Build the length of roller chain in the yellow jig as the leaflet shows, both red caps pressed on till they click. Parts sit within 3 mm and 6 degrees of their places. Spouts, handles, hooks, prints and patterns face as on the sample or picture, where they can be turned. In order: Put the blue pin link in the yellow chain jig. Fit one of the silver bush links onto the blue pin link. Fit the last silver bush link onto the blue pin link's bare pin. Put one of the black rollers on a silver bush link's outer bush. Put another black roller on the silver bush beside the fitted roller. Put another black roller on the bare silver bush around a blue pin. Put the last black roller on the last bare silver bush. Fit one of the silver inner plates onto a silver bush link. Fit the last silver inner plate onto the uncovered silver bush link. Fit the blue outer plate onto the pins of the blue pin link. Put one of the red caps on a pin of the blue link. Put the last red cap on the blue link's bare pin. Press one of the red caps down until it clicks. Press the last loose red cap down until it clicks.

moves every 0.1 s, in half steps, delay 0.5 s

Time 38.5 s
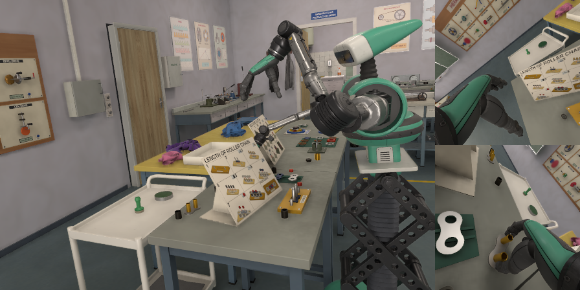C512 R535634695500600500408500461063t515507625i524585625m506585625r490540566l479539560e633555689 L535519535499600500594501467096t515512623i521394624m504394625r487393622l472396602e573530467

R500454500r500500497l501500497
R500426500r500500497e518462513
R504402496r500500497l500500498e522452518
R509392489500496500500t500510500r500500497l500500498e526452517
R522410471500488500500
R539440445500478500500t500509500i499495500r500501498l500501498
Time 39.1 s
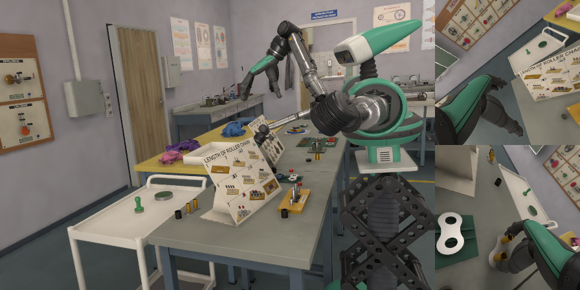C512 R535630695500600500408500461061t515508624i524584626m506584625r490540562l479539556e634554690 L535519535499600500594501467096t515512623i521394624m504394625r487393622l472396602e573530467

R555472421499470499500t500510500
R566488409499466499500t501511499i499494499
R570498405499462499500r499501499l500501499
R570500402499462499500
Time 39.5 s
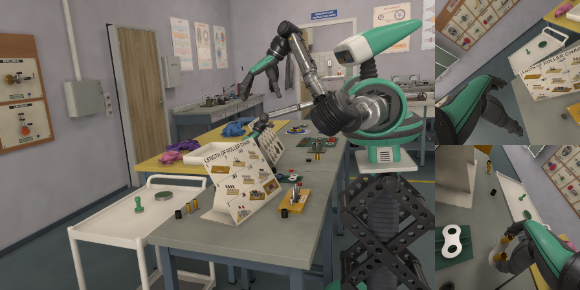C512 R537611693500600500409500458061t515508624i524584626m506584625r490540559l479539553e639545693 L535519535499600500594501467096t515512623i521394624m504394625r487393622l472396602e573530467

R570500402499462499500i500495500r500501499l500501499
R570500402499462499500t500509500i500496500m501496499r500501499e527492502
R566500401499464499500t500507500m501497500r500502499l500501500
R556500396497468500500t500505500i499497500r500501500l500500501
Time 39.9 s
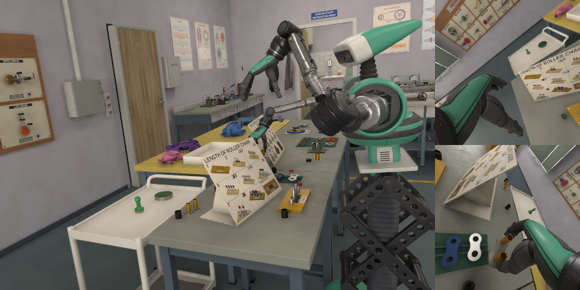C512 R550607676500600500421500439061t515508624i524584625m506583625r490541557l479540552e649543696 L535519535499600500594501467096t515512623i521394624m504394625r487393622l472396602e573530466

R545500390499474499500m500498500r500500501
R531500387500482500500t500507500m500497499
R520498383500488500500t500508500i499496500
R516498382497492500500t500509500i499495500m500496499e451504494
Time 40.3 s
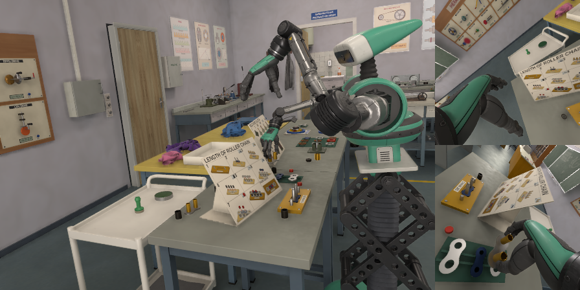C512 R564607657500600500439501420061t515508624i524584625m506584625r490542556l478541551e656542697 L535519535499600500594501467096t515512623i521394624m504394625r487393622l472396602e573530466

R516498382499492499500r500501499
R517498383500492500500t500509500m500495500l500500499
R517498389499492501500
R515500399499494501500t500510500
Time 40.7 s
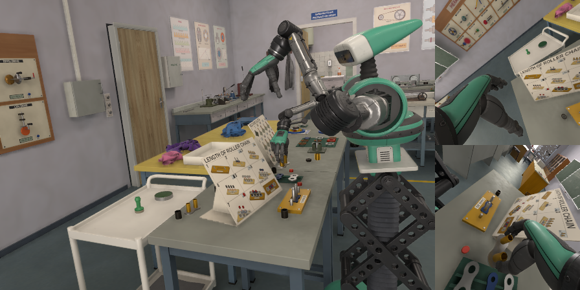C512 R571607634500600501451501413061t515508624i524584625m506584625r490542557l478541552e653543696 L535519535499600500595501467096t515512623i521394624m504394625r487393622l472396602e573530466

R512508418500496500500l501501500
R508516444500496500500e457510483
R505524470e476508489
R502524490
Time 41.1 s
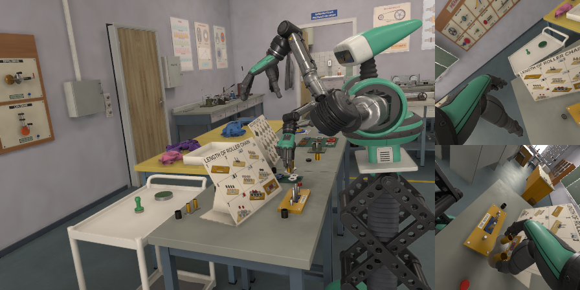C512 R574607611501600500456500410061t515508624i524584625m506584626r490543556l478541551e640545694 L535519535499600500594501467096t515512623i521394624m504394625r487393622l472396602e573530467

R501518499
R500506500
R500500500i499494500
hold
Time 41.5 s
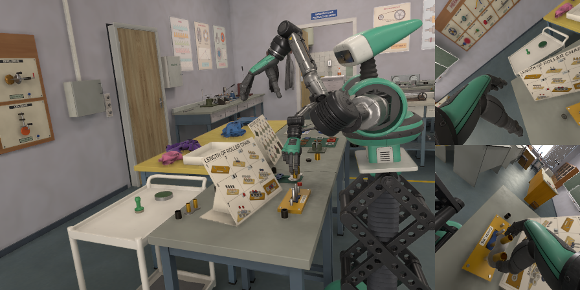C512 R576610598500600500459501409061t515508625i524584625m506584626r490543556l478542551e631547690 L535519534499600500594501467096t515512623i521394624m504394625r487393622l472396602e573530466

Rm501495499
hold
hold
R500502500499498501500
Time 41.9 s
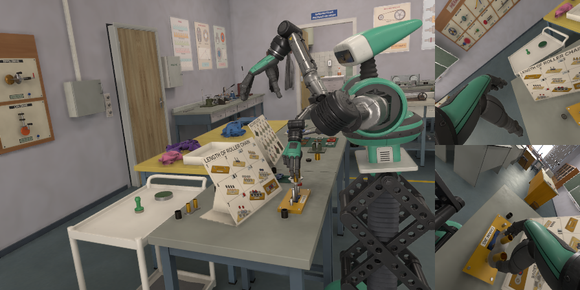C512 R576613598500600500459500409061t515508625i524584625m506584626r490543556l478542551e630548690 L535519535499600500595501467096t515512623i521394624m504394625r487393622l472396602e573530466

R499506499t500512500m500495499
R500512500
R500516500501498501500
R500514500
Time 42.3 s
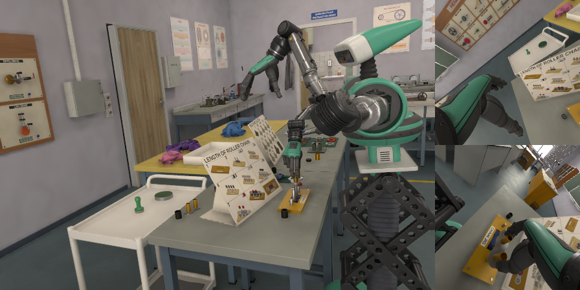C512 R576613598500600500459500409061t515508625i524584626m506583626r490543556l478542551e630548690 L535519535499600500594501467096t515512623i521394624m504394625r487393622l472396602e573530466

R500510500
R500514500
R500522500
R500524500
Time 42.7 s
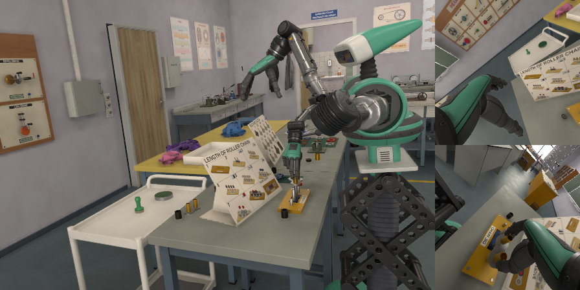C512 R576616598500600500460500408061t515508625i524584626m506583625r490543556l478542551e630550690 L535519535499600500594501467096t515512623i521394624m504394625r487393622l472396602e573530466

R500522500
R500516500
R500510500
R500514500
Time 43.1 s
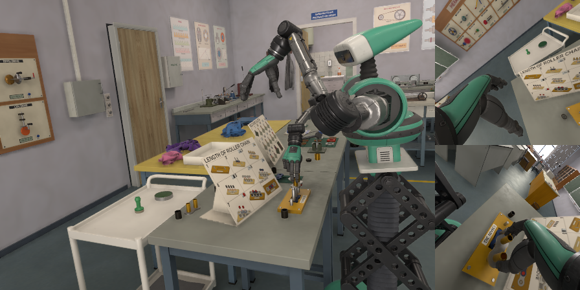C512 R576619598499600500460500408061t515508625i524584626m506584625r490543556l478542551e630551689 L535519535499600500594501467096t515512623i521394624m504394625r487393622l472396602e573530466

R501522499
R503524500
R500520500
R500514500
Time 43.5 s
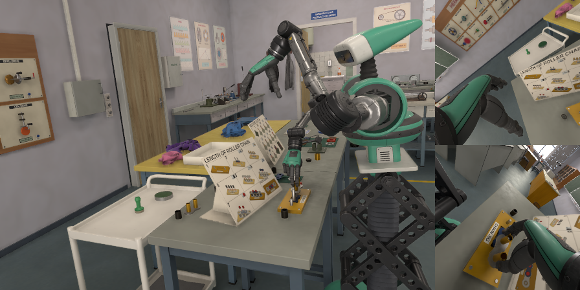C512 R576623598499600500460500408061t515508625i524584626m506584625r490543556l478542551e630553689 L535519535499600500594501467096t515512623i521394624m504394625r487393622l472396602e573530466

R500508500
R500502500
hold
hold
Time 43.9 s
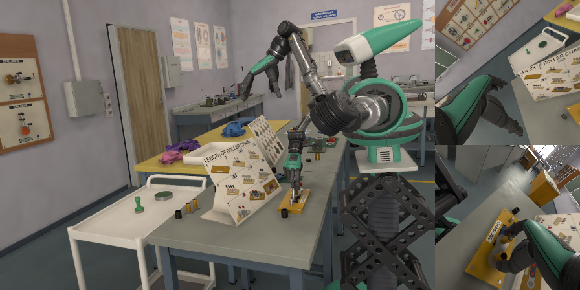C512 R576628598499600500460500408061t515508625i524584626m506584625r490543556l478542551e630555688 L535519535499600500594501467096t515512623i521394624m504394625r487393622l472396602e573530466

Rt500506500i500497500m500497500
Rt500499500i500499500m500499500
Ri500501500m500501500
R500496500t500499500i500502500m500502500
R501488501t500499500i500503500m500503500
R500476500t500498500i500503500m500503500
R500460500t500491500i500509500m500510500r500498503l500498502e501478507
R499446501499504499500t500492500i500509500m500510500r500499503l500499503e503472509
R491446508499516499500r500498507l501498506
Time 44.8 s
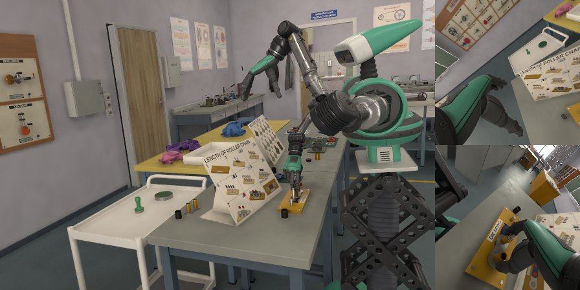C512 R576629598499600500460500408063t515506625i524585626m506584626r490543556l478542551e629556688 L535519535499600500594501467096t515512623i521394624m504394625r487393622l472396602e573530466

R480456516500528500500l500499504
R469470523500536500500r500500504
R464480528500538500500r500500502l500500502
R459490532500538500500r500500502
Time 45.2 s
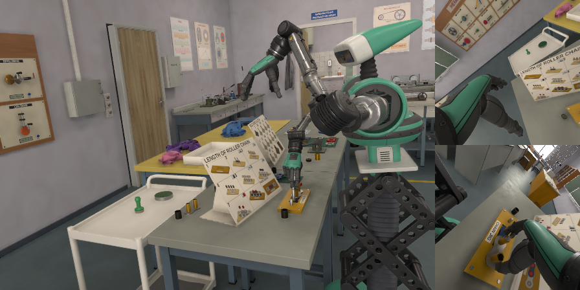C512 R576623598499600500460500408077t515500625i524592626m506592626r490542558l478541552e630552689 L535519535499600500594501467096t515512623i521394624m504394625r487393622l472396602e573530466

R458494531500536500500
R458496531500536500500r500499501l500500501
R462496530500534500500
R471498524501526501500
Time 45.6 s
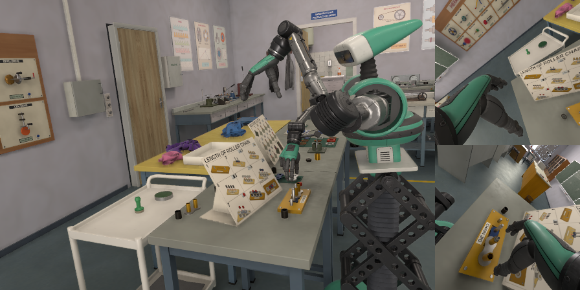C512 R571615601500600500443499418084t515497625i524596626m506597626r490541564l478540557e632550690 L535519535499600500594501467096t515512623i521394624m504394625r487393622l472396602e573530467

R480498516501518501500l501499501
hold
hold
R500500500
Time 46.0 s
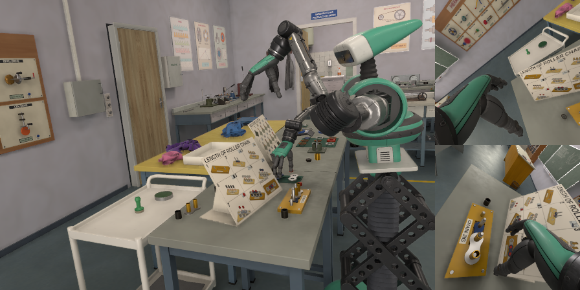C512 R563614608500600500424500435084t515497625i524596626m506597626r490540566l478540559e633551690 L535519535499600500594501467096t515512623i521394624m504394625r487393622l472396602e573530467

hold
hold
hold
B499503498
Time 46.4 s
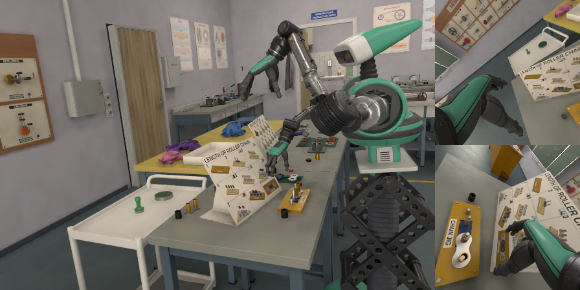C512 R559614611499600500417500444084t515497625i524596626m506597626r490540566l479539560e632551690 L535519535499600500594501467096t515512623i521394624m504394625r487393622l472396602e573530467

B498506496
B496510494
B495513493
B493516491
B492519489
B491522487
B490526485
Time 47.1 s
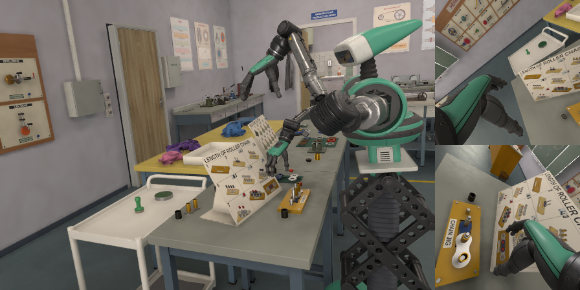C512 R559614610499600500417499445084t515497625i524596626m506597626r490540566l479539560e633551688 L535519534499600500594501467096t515512623i521394624m504394625r487393622l472396602e572530465

B489528483
B488531482
B487534480
B486537479
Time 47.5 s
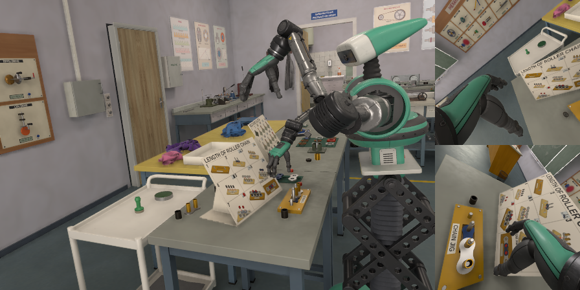C512 R561614605499600500415500447084t515497625i524596626m506597626r490540566l479539560e637551680 L534519530499600500593501464096t515512623i521394624m504394625r487393622l472396602e569530459

B485539477
B485541476
B484544474
B483546474
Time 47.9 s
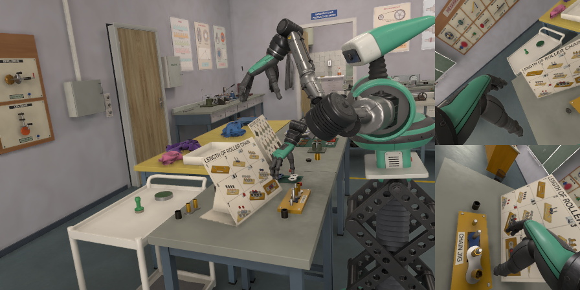C512 R563614596499600500413500451084t515497625i524596626m506597626r490540566l479539560e643551668 L533519523499600500592501460096t515512623i521394624m504394625r487393622l472396602e564530450

B482547473
B481549472
B481550470
B480552470
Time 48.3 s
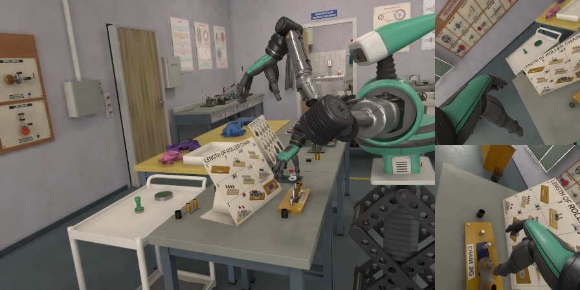C512 R566614585499600500410499457084t515497625i524596626m506597626r490540566l479539560e650551650 L530519513499600500589501454096t515512623i521394624m504394625r487393622l472396602e557530439

B480553469
B480554469
B480554468
B480554468
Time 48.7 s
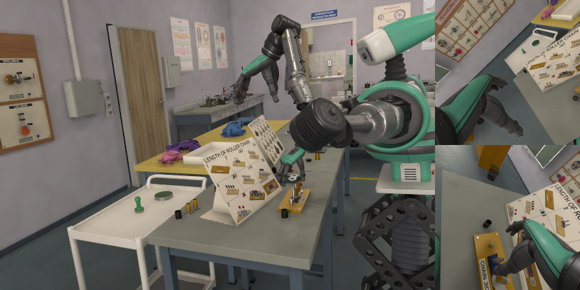C512 R567614571499600500407500464084t515497625i524596626m506597626r490540566l479539560e657551629 L527519502499600500585501447096t515512623i521394624m504394625r487393622l472396602e547530425

B480555468
B480555468
B479555469
B479554469
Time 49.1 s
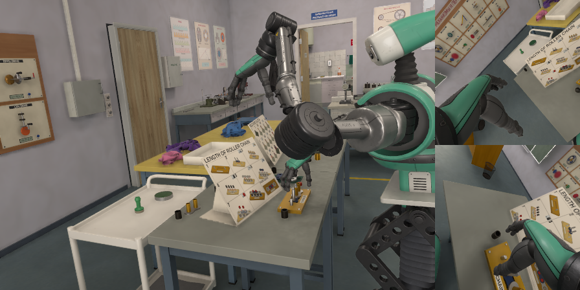C512 R568614555499600500404500472084t515497625i524596626m506597626r490540566l479539560e663551605 L522519490499600501580501440096t515512623i521394624m504394625r487393622l472396602e535530412

B480554469
B481553469
B481552470
R499500501 B481550470
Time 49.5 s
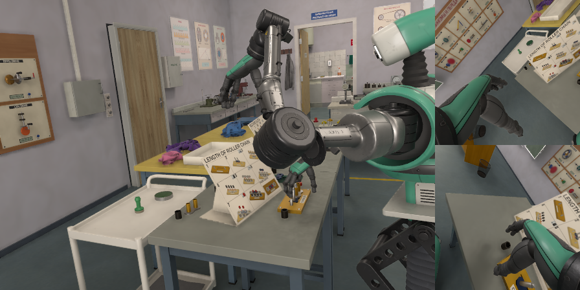C512 R567614538499600500402500481084t515497625i524596626m506597626r490540566l479539560e666551580 L515519478499600501574501433096t515512623i521394624m504394625r487393622l472396602e522530399

B481549471
B482548472
B483546474
B484544475
